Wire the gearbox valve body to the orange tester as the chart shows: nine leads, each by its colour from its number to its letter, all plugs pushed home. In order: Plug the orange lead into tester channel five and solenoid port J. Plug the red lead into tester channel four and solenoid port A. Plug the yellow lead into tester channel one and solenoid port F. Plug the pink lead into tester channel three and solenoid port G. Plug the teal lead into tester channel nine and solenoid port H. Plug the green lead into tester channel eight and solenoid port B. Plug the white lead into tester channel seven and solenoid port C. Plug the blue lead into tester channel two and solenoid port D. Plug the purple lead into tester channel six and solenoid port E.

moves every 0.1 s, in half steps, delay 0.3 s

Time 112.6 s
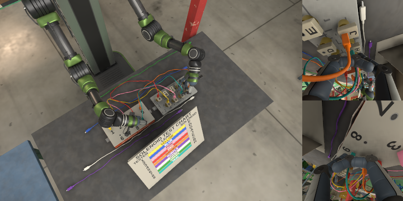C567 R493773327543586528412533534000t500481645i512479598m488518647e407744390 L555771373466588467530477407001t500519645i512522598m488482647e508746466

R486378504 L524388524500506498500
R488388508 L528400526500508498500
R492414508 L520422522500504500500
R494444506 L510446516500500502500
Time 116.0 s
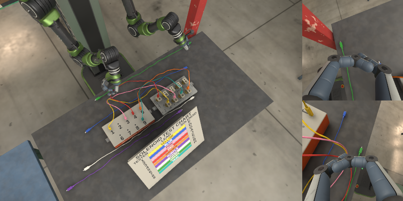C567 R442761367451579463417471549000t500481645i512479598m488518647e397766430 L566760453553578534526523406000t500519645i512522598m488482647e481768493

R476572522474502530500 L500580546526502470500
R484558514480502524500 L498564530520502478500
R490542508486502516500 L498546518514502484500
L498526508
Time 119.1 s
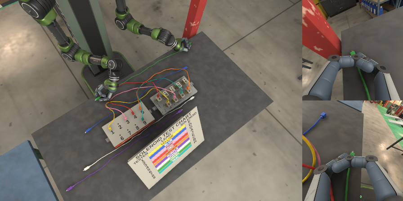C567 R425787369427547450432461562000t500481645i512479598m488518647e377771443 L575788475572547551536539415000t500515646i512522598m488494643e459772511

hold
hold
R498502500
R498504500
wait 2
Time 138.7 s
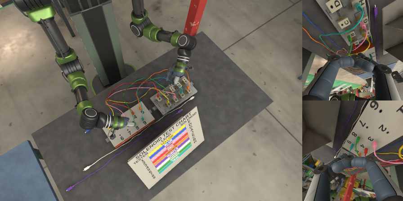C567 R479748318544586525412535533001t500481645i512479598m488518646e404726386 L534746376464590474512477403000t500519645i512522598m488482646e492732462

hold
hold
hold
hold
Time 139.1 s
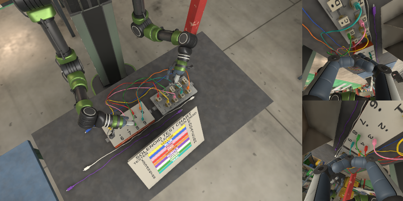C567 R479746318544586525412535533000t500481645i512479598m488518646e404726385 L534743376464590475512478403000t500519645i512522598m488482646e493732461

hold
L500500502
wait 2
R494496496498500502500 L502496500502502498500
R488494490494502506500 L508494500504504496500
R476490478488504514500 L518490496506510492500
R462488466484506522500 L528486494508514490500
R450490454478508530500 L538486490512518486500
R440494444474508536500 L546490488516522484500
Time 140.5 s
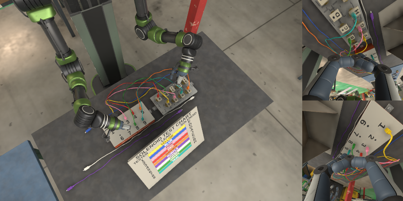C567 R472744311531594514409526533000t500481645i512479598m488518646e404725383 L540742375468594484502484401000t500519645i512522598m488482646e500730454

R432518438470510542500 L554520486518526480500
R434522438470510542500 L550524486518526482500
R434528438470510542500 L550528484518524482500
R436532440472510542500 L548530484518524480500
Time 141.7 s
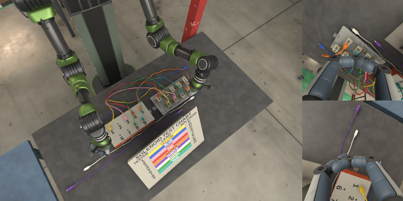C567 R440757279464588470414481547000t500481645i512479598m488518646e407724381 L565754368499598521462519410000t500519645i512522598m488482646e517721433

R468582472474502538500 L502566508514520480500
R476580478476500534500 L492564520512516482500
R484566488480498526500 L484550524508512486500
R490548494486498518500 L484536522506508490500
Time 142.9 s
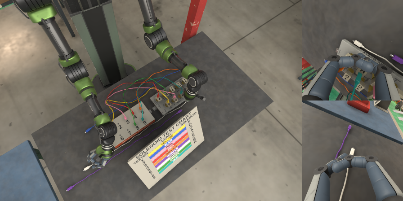C567 R428780268432555451428463559000t500481645i512479598m488518646e411722379 L569773369524591534450542424000t500519645i512522598m488482646e513722432

L502530506
L504546508
L504552508
L504558510498500500500m500502502
L506564510m500508502
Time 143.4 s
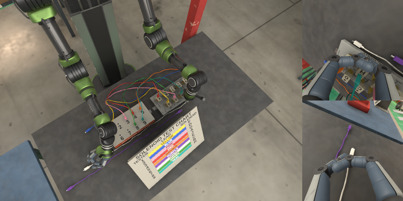C567 R428780268432555451428463559000t500481645i512479598m488518646e411722379 L569775369524591534450542424000t500519645i512522598m488482646e512723433

L510568512m500508502
L514570506m500508503
L522568498m500508503
L508506500500500502500
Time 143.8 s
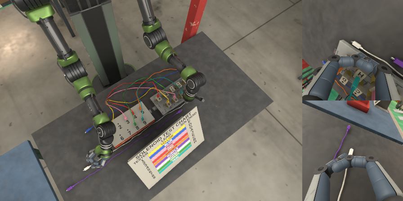C567 R426780268432555451428464559000t500481645i512479598m488518646e411721378 L569777368526590535451544425003t500519645i512522598m488476643e513721431

hold
Lm500512504
R504498498 Lm500508502
L502508506
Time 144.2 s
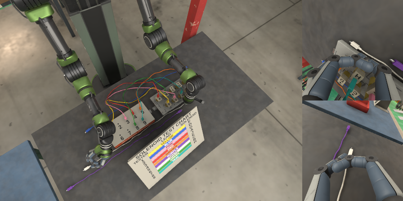C567 R426780269432555451428464559000t500481645i512479598m488518646e411722378 L568778367525589539452546425006t500519645i512522598m488470641e514720428

L498492504494504500500m500503501
L496488502496508504500
L500488498498514510500
L506486496500524518500m500502500
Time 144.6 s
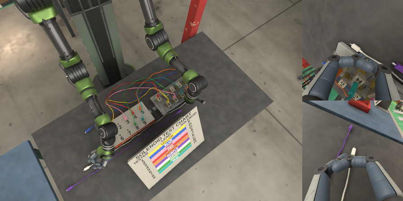C567 R428780267432555451428463559000t500481645i512479598m488518646e411722378 L570779367524589538452545425001t500519645i512522598m488480645e514721430

L510488494500530522500m500502500
L510490496500536526500
L510492498500534526500
L506494500500530522500
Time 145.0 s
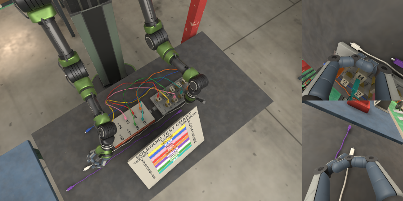C567 R427780268432555451428463559000t500481645i512479598m488518646e411722378 L570777367523591536445542428000t500519645i512522598m488482645e515721430

L504494500500520516500
R498500502 L502496500500512510500
hold
hold
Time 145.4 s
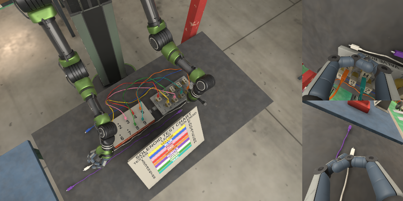C567 R428780268432555451428463559000t500481645i512479598m488518646e411722378 L572776366517593532427534440000t500519645i512522598m488483645e520717426

hold
Lm500507501
Lm500516493
Lm500516493
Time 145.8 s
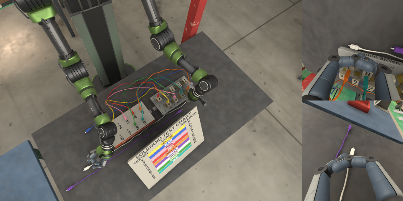C567 R428780268432555451428463559000t500481645i512479598m488518646e411722378 L572776366514594531423530444000t500519645i512522598m488483645e522716425

Lm500515492
Lm500514491
Lm500514491
Lm500513490
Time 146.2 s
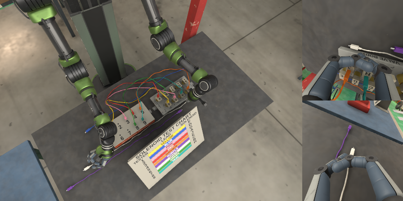C567 R428780268432555451428463559000t500481645i512479598m488518646e411722378 L572776366514594531423530444000t500519645i512522598m488498640e522716425

Lm500512489
Lm500509491
Lm500506492
Lm500505493
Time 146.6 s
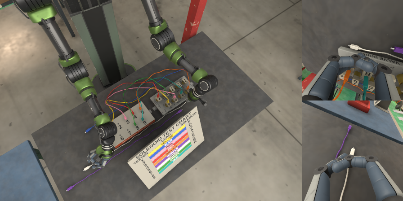C567 R428780268432555451428463559000t500481645i512479598m488518646e411722378 L572776366514594531423530444000t500519645i512522598m488513630e522716425

Lm500504493
Lm500504493
Lm500503493
L498500502m500503493
L498506504m500503493
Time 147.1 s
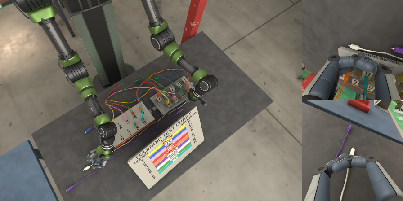C567 R428780268432555451428463559000t500481645i512479598m488518646e411722378 L572776366514594531423530444000t500520645i512522598m488519621e522716425

L498510506m500503493
L498512508m500503493
L498512508m500502493
L498512508m500502494
L498514508m500501494
L498514508m500500494
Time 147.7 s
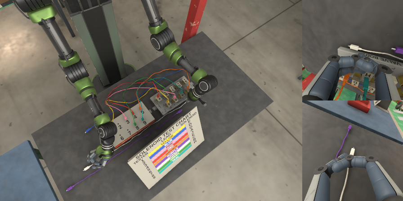C567 R428780268432555451428463559000t500481645i512479598m488518646e411722378 L572777367514594531423530444000t500520645i512522598m488521614e522716426

L496514508m500500494
L496512508m500500495
L496512508m500499495
L498512508m500499495
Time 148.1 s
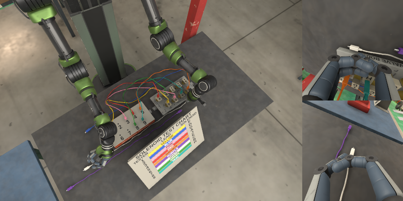C567 R428780268432555451428463559000t500481645i512479598m488518646e411722378 L572780368515594531423530444000t500519645i512522598m488523606e521717426

L498514506
L498514506
L498514504
L498512504
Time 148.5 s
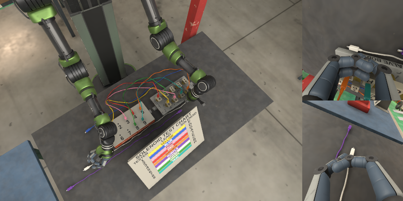C567 R428780268432555451428463559000t500481645i512479598m488518646e411722378 L572782369514594531423530444000t500519645i512522598m488522599e521717427

L500512502
L502512498
L502510498
hold
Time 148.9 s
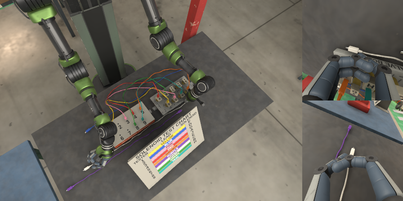C567 R428780268432555451428463559000t500481645i512479598m488518646e411722378 L571785369514594531423530444000t500519645i512522598m488522598e521717427

hold
hold
L504506500
L508508496
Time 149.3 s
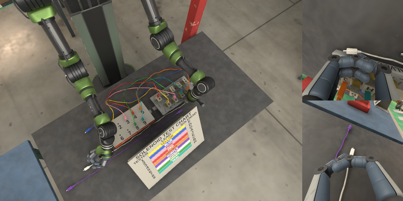C567 R427780268432555451428463559000t500481645i512479598m488518646e411722378 L572786369514594531423530444000t500517644i512522598m488522598e521717427

L514512488502500498500
L518512480
L524512472
L528510466
L530504460
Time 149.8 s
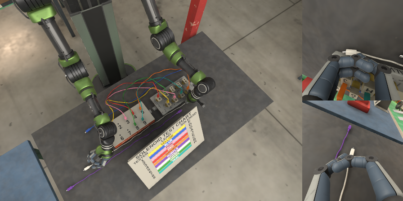C567 R427780268432555451428463559000t500481645i512479598m488518646e411722378 L572786368514594531423530444000t500517644i512522598m488522598e522716425

L528500460
L524496462
L520490468
L510478480498498496500
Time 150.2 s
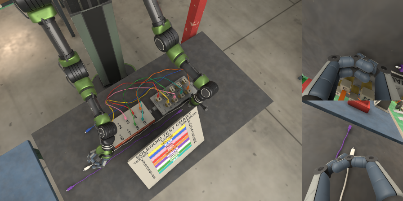C567 R428780268432555451428463559000t500481645i512479598m488518646e411722378 L577788362515594532423531444000t500516644i512522598m488522598e528710419

L502470492496494492500
L492470498492486482500
L488478500490480472500
L484488498488474464500
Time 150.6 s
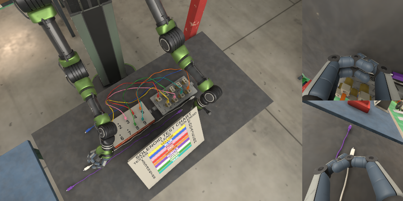C567 R428780268432555451428463559000t500481645i512479598m488518646e411722378 L581787357515594532423531444000t500518645i512522598m488522598e533702412

L484492496488472462500
L484494494486470460500
L486494494486470460500
L486494494486472460500
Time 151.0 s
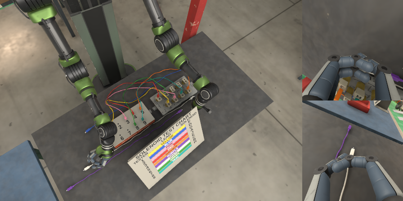C567 R427780268432555451428463559000t500481645i512479598m488518646e411722379 L580783356524593529433538436000t500519645i512522598m488522598e525710418

L486494494486472460500
L486494494486472460500
L486496494486470460500
L486496494486470460500
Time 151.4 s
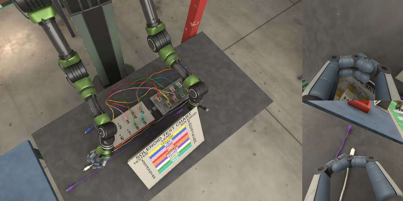C567 R427780268432555451428463559000t500481645i512479598m488518646e411722378 L578782355538588528453545424000t500519645i512522598m488522598e516718424

L486496492486472460500
L486494492486472460500
L486494492486472460500
L486496494486472460500
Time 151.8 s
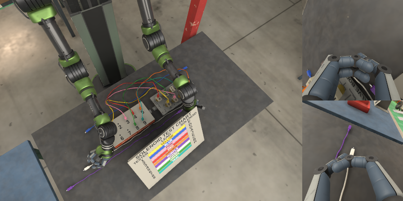C567 R427780268432555451428463559000t500481645i512479598m488518646e411722378 L576782354552580530477547415000t500519645i512522598m488522598e509721428

L486496494486472460500
L488496494488476466500
L492496494490482472500
L494496496494488482500
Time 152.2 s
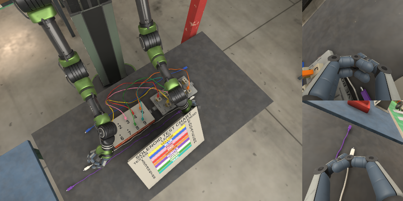C567 R427780268432555451428463559000t500481645i512479598m488518646e411722378 L575781353563570533501543410000t500519645i512522598m488522598e504723429

hold
L498498502
hold
hold
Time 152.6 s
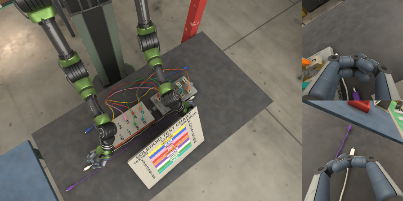C567 R427780268432555451428463559000t500481645i512479598m488518646e411722378 L574780352570561538518536408000t500519645i512522598m488522598e502722427

Lm500498508
Lm500494512
Lm500494512
Lm500492511
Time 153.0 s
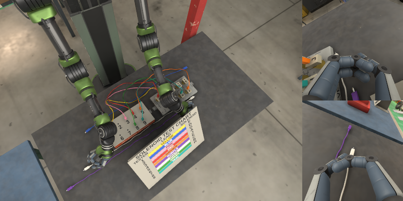C567 R427780268432555451428463559000t500481645i512479598m488518646e411722378 L573780351571560538519535408000t500519645i512522598m488522598e502722426

Lm500492511
Lm500491511
Lm500490510
Lm500489510
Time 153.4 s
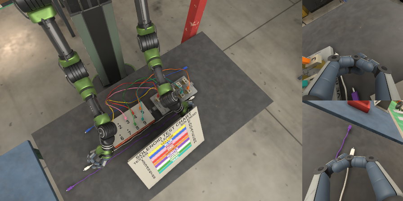C567 R427780268432555451428463559000t500481645i512479598m488518646e411722378 L573780352570560538519535409000t500519645i512522598m488514612e502722426

Lm500490509
Lm500493507
Lm500495506
Lm500496505
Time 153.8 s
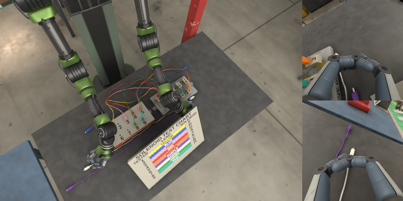C567 R427780268432555451428463559000t500481645i512479598m488518646e411722378 L573780352570560538519535409000t500519645i512522598m488503625e502722426

Lm500496505
Lm500496505
L498498502500502502500m500496505
L498496502500504504500m500496504
L496492502500510510500m500496504
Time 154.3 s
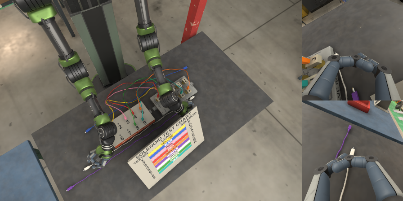C567 R427780268432555451428463559000t500481645i512479598m488518646e411722378 L573780352570560538519535409000t500519645i512522598m488495635e502722426

L494486502500516516500m500496504
L490482502500522522500m500496504
L488480500498528528500m500496504
L484480502498532532500m500495504
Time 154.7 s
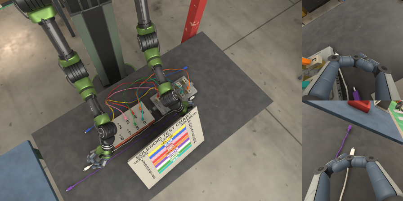C567 R427780268432555451428463559000t500481645i512479598m488518646e411722378 L573780351570562536515536408000t500519645i512522598m488490640e502723427

L482482500498534534500m500496503
L478484500498534534500m500497502
L478486500498536534500
L478486500498536534500
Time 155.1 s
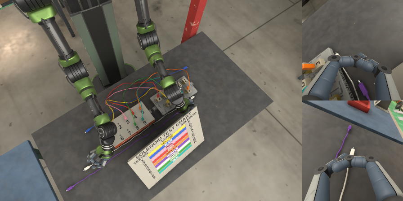C567 R427780268432555451428463559000t500481645i512479598m488518646e411722378 L571777351564572526496536407000t500519645i512522598m488484645e502725432

L478488500496536534500
L476490500496536534500
L476492500496536534500
L476494502496536534500
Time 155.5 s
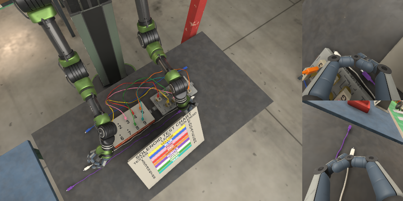C567 R427780268432555451428463559000t500481645i512479598m488518646e411722378 L567776351554583513472533410000t500519645i512522598m488482647e503726436

L478494502496536534500
L478496502496536534500
L478498502496536534500
L476500502494536534500
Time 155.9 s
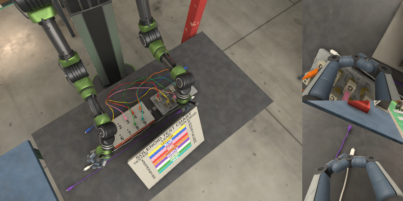C567 R427780268432555451428463559000t500481645i512479598m488518646e411722378 L563775350539592502449523417000t500519645i512522598m488482647e505726437

L478500502494536534500
L478500502494536534500
L478502504494536534500
L480504504494536532500
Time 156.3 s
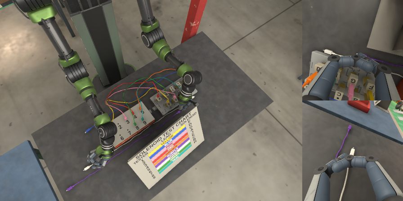C567 R427780268432555451428463559000t500481645i512479598m488518646e411722378 L559775350521598494431510429000t500519645i512522598m488482647e509725436

L480508506494536532500
L484508506494534532500
L486510508494532530500
L488508508494526524500
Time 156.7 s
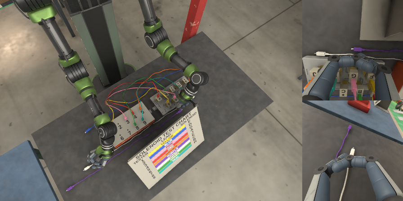C567 R428780268432555451428463559000t500481645i512479598m488518646e411722378 L556776350502599488417495444000t500519645i512522598m488482647e513723434

L492506506496518518500
L494504504498512512500
hold
hold
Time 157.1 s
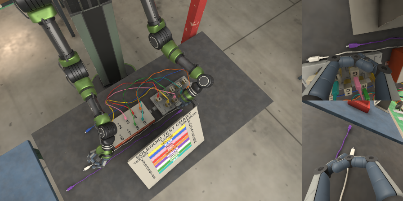C567 R428780268432555451428463559000t500481645i512479598m488518646e411722378 L553777351484598486411480459000t500519645i512522598m488482647e519720431

hold
hold
hold
L496502504
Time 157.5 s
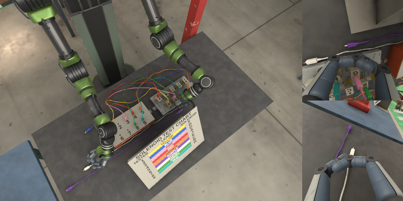C567 R428780268432555451428463559000t500481645i512479598m488518646e411722378 L553778351480597486410476462000t500519645i512522598m488482647e521718429

L494504504
L492508504
L490510504
L490512506
L490512506
L492512504
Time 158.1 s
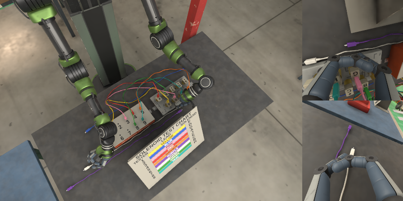C567 R428780268432555451428463559000t500481645i512479598m488518646e411722378 L552779352480597486410476462000t500519645i512522598m488482647e521718429

L492512504
L494512502
L494512502
L496512502
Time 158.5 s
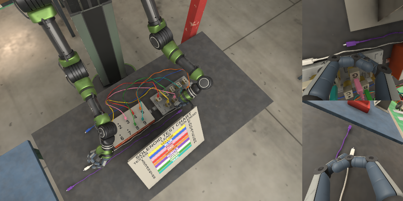C567 R428780268432555451428463559000t500481645i512479598m488518646e411722378 L551781352480597486410476462000t500519645i512522598m488482647e520719430

L496514502
L498514502
L498514502
L498514502
